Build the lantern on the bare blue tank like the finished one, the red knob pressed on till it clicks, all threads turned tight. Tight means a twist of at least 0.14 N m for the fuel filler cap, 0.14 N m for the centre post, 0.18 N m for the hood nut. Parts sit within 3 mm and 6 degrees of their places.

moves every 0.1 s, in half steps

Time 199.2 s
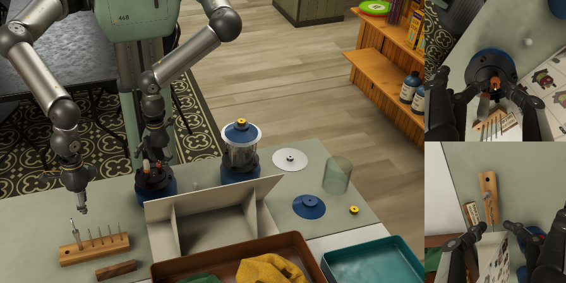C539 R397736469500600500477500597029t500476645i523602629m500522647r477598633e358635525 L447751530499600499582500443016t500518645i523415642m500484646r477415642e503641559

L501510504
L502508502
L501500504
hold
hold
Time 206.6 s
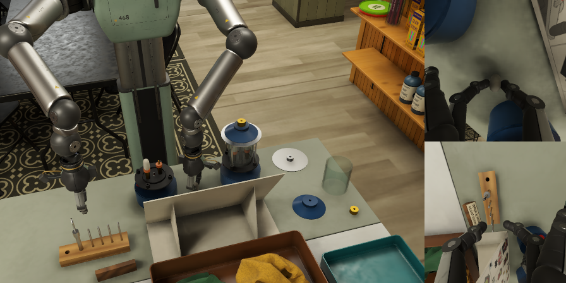C539 R397736469500600500477500597029t500476645i523602629m500522647r477598633e358634525 L477782533501600505467505406017t500518645i523403634m500483646r477403634e516660567

Li500505503r500505504
hold
L500500502
L500490502i500501501r500502501
L500474502
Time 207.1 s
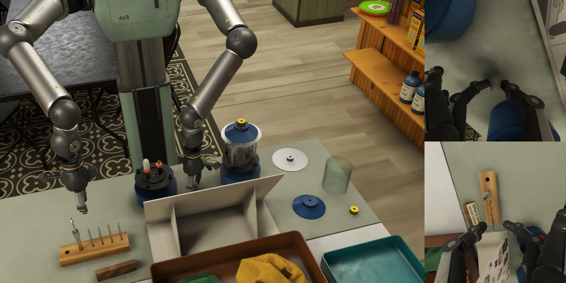C539 R397736469500600500477500597029t500476645i523602629m500522647r477598633e358634525 L477781533501600505467505406017t500518645i523408637m500483646r477408638e516659567

L497452495
L489432486500498500500
L475418469500496500500
L460412456500496500500
L445412457500494498500
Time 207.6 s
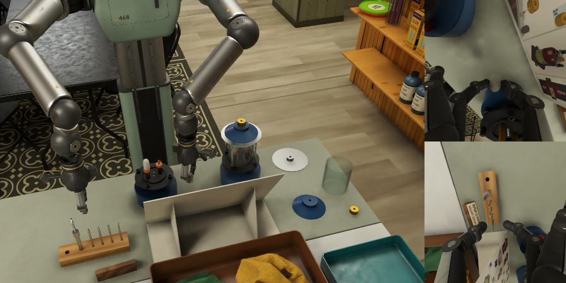C539 R397736469500600500477500597029t500476645i523602629m500522647r477598633e358634525 L472763526501600504469504405017t500518645i523409638m500483646r477409638e515649564

L434414463500492498500
L424418483500492500500
L419420507500492500500
L427430529500492500500e466456487
L437440543500492500500e471444490
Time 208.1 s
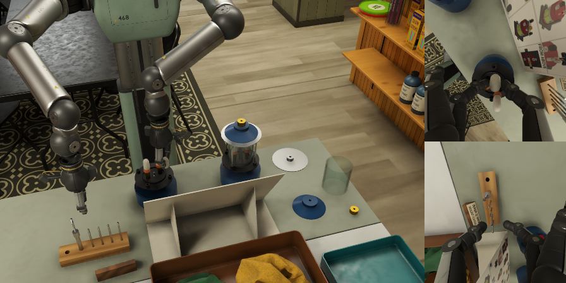C539 R396736469500600500476500597029t500476645i523602629m500522647r477598633e358634525 L452741523501600504477504403017t500518645i523409638m500483646r477409638e504637559

L453464544500494500500e479456494
L469488535e484484497
L484510521
L496522509
L501520504
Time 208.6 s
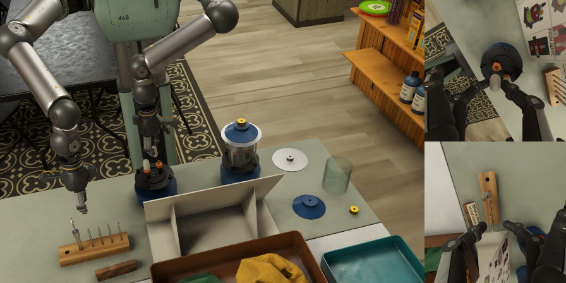C539 R397736469500600500477500597029t500476645i523602629m500522647r477598633e358635525 L444738530501600504479505402017t500518645i523409638m500483646r477409638e501634558

L502512502
hold
hold
hold
L502502502500498500500
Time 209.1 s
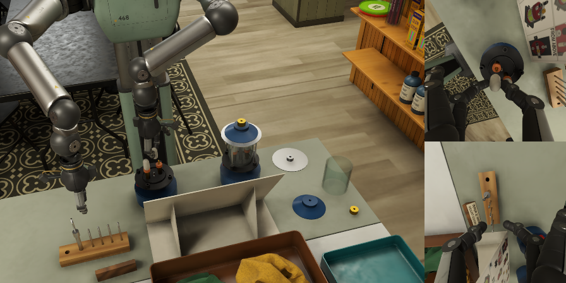C539 R396736469500600500477500597029t500476645i523602629m500522647r477598633e358635525 L443739530501600504479505402017t500518645i523409638m500483646r477409638e500635558

hold
hold
L501500504
hold
hold
hold
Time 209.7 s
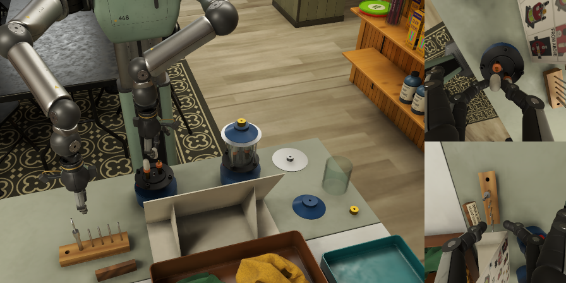C539 R397736469500600500476500597029t500476645i523602629m500522647r477598633e358635525 L443739530501600505480505402017t500518645i523409638m500483646r477409638e500635558

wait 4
L504502503
L506502501500500502500
L510504500
L510504500
L510506500498500502500
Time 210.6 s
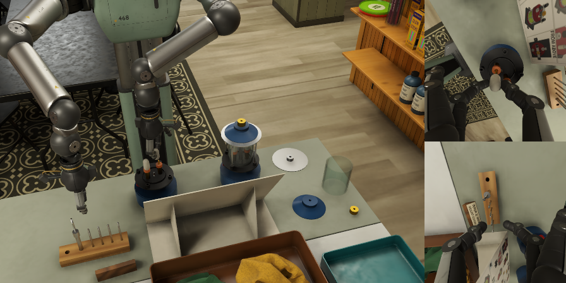C539 R397736469500600500477500597029t500476645i523602629m500522647r477598633e358635525 L445740530501600505480505402017t500518645i523409638m500483646r477409638e502635559

L508506500
L506508501
L504510501
L504512503
L502512502
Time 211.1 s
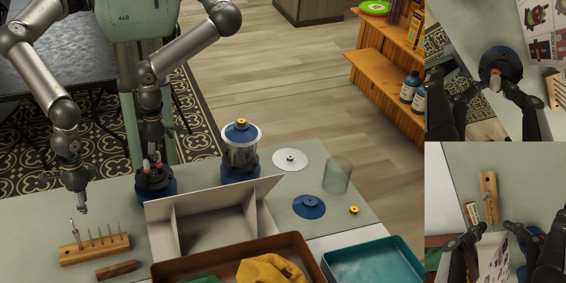C539 R397736469500600500476500597029t500476645i523602629m500522647r477598633e358635525 L446742529500600504480504402017t500518645i523409638m500483646r477409638e503636559

L502512502
L502510502
L502510502
L501512504
L501512504
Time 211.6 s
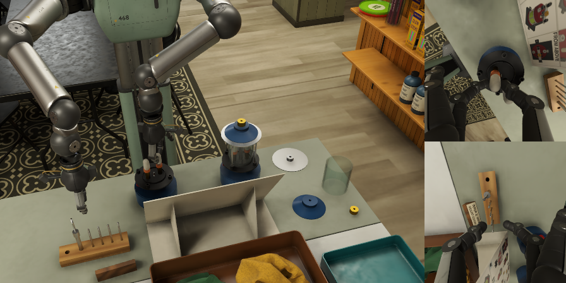C539 R397736469500600500477500597029t500476645i523602629m500522647r477598633e358635525 L446744529500600504480504402017t500518645i523409638m500483646r477409638e503638559

L502512502
L502510502
L502508502
L502500502
hold
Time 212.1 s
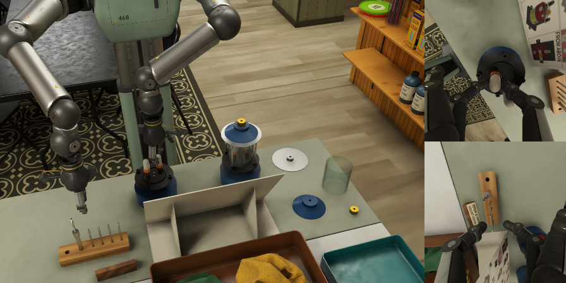C539 R397736469500600500477500597029t500476645i523602629m500522647r477598633e358635525 L446746529500600504480503402017t500518645i523409638m500483646r477409638e502639559

hold
hold
hold
hold
hold
R493504497500496500500 Lt500498499m500503499
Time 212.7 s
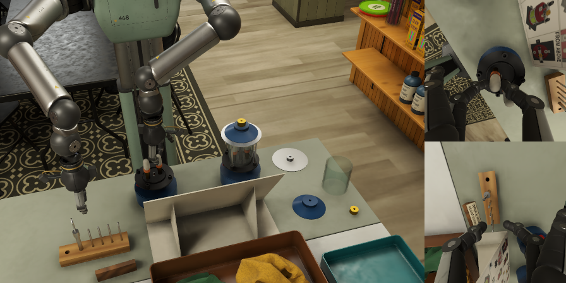C539 R397736469500600500477500597029t500476645i523602629m500522647r477598633e358635525 L446746529500600504480504402017t500518645i523409638m500483646r477409638e502639559

R484508487502490500500 Lt500499500m500501500
R472516476504480501500 Lt500501500m500499500
R465520469506476501500 Lt500501500
R467518471506478501500 Lt500502500m500499500
R479510480502484500500 L502500502m500499500
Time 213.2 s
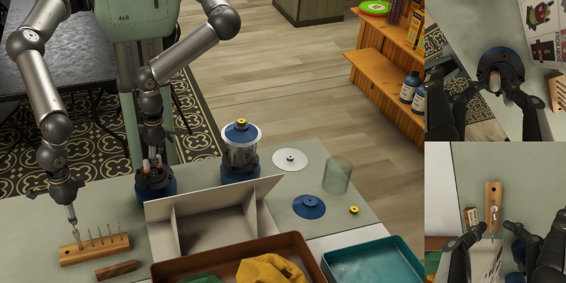C539 R388740461499600505459495591029t500476645i523602629m500522647r477598633e365639524 L446746529500600504480504402020t500519645i523409638m500482647r477409638e502639559

R490504490500492502500 L501488504t500505500m500495500
R494502499500496502500 L501472504t500505500i500495496m500495500r500494496
R497502504 L501450504i500492494m500496500r500491494
L507436505500498500500t500501500i500491493m500501500r500491493
L524434513500492500500t500503500i500493495m500498500r500494495
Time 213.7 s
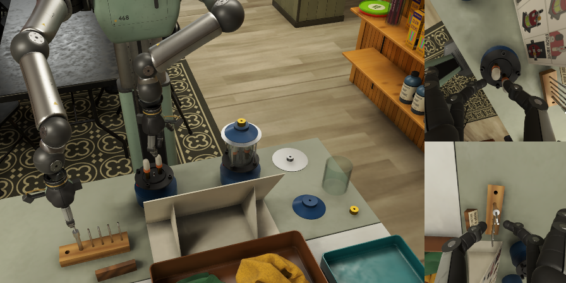C539 R387740460498600504457495590029t500476645i523602629m500522647r477598633e368640524 L447734530500600503481503402029t500524645i523401632m500478647r477401632e505633559

L548442526500488500500t500506500i500496496m500495500r500496497e551444520
L576450537500480500500t500509500m500490500e573438532
L595456547500474500500t500512500i500499499m500488500e593450546
L604462551500470500500t500512500m500488500e599470556
L606468553500470500500t500513500m500488500r500498498e601476566
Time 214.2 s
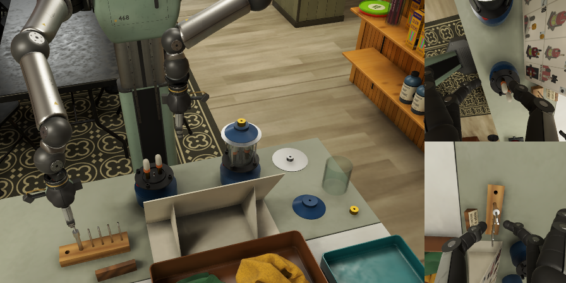C539 R387740460498600504457495590029t500476645i523602629m500522647r477598633e368640524 L470721540499600502503502400054t500536646i523398629m500465647r477399631e526621569

L606470553500470500500t500513500m500488500r500498498e592462575
L604472553500468500500t500513500m500488500e580456581
L604472553500468498500t500513499m500488499
L606474553500470498500t500513499m500488499
L606476551500470500500t500513499m500487500r500497497
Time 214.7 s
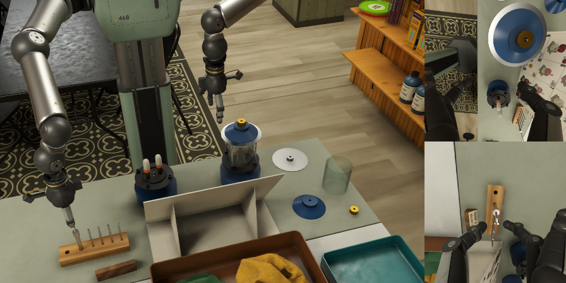C539 R387740460498600504457495590029t500476645i523602629m500522647r477598633e368640524 L498713554499600501532502405088t500553645i523398629m500448646r477399631e550614593

L604480551500470500500t500511500m500490500
L599498548500470498500e549506593
R499500504 L593518546500472498500m500497500
L591536544500474498500
L593550544500472498500
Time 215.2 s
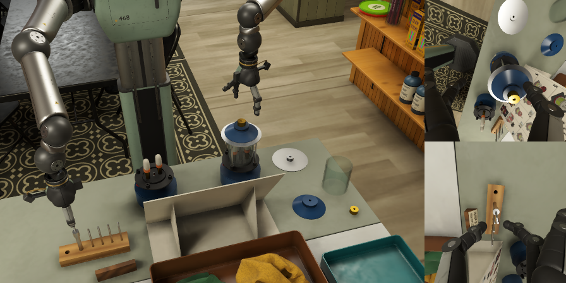C539 R387740460498600504457495590029t500476645i523602629m500522647r477598633e368640524 L525716567499600501556502417105t500562645i523398629m500439647r477399631e565619619

L595556545500472498500
L595558547500472500500
L595558547498472500500
L595558547498472498500
L593556544500472498500
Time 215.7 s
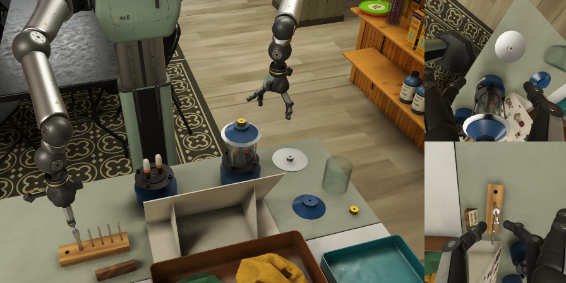C539 R388740460498600504457495590029t500476645i523602629m500522647r477598633e368640524 L551732579499600501576501435106t500563645i523398629m500439647r477399631e570632642

L593558544500472498500
L593558544498472498500
L593558544498472498500
L582552540500474498500
L569544534500478498500
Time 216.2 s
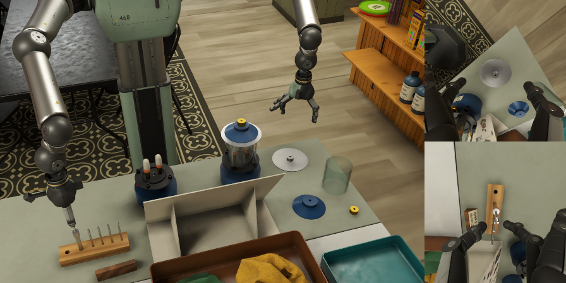C539 R388740460498600504457495590029t500476645i523602629m500522647r477598633e368640524 L576747591499600501590501456106t500563645i523398629m500439647r477399631e569637653

L548530524498484498500
L530520516498490500500
L515510509
L507506505500498498500
hold
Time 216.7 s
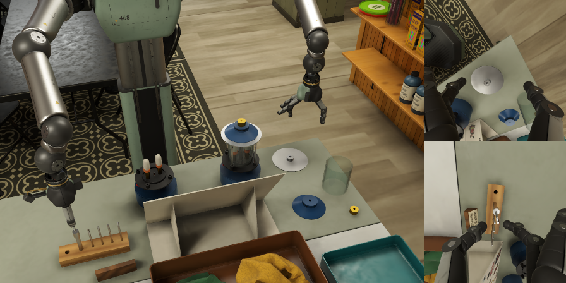C539 R388740460498600504457495590029t500476645i523602629m500522647r477598633e368640524 L582751594500600500593500462106t500563645i523398629m500439647r477399631e569638654

hold
hold
L498500502
hold
L496498501
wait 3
R494506509
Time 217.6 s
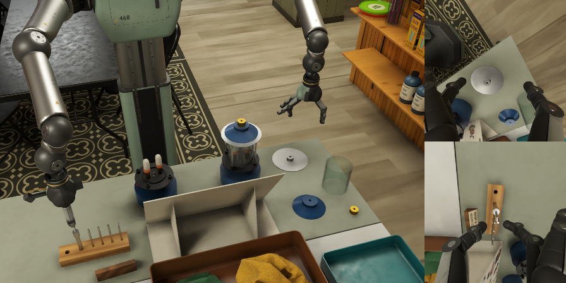C539 R388740460498600504457495590029t500476645i523602629m500522647r477598633e368640524 L582751594500600501593500462106t500563645i523398629m500439647r477399631e569638654

R493512515
R494526511
R497540506e513532505
R497544504e519538506
R499540504e519532506
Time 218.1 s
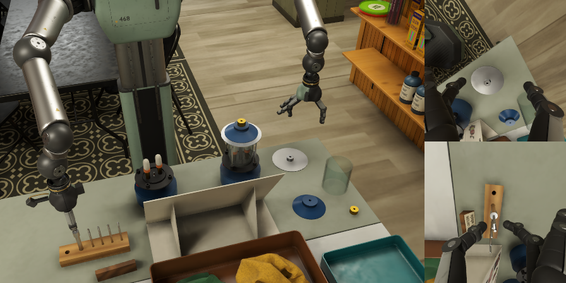C539 R387748462498600504457495590029t500476645i523602629m500522647r477598633e368646525 L582751594500600501592500462106t500563645i523398629m500439647r477399631e569639654

R498526502e517518505
R497516504e511510504
R497504504498498498500e504504499
R497502504e504502499
hold
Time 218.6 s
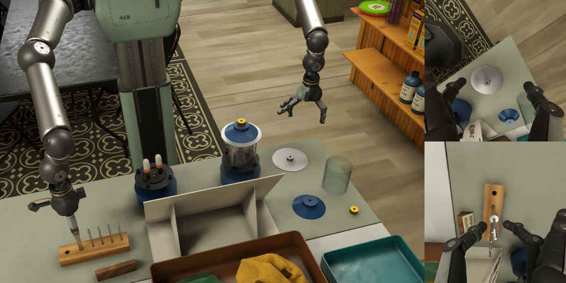C539 R387751462499600504456496590029t500476645i523602629m500522647r477598633e369649525 L582750594500600500593500462106t500563645i523398629m500439647r477399631e569638654

hold
hold
hold
hold
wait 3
R497512504
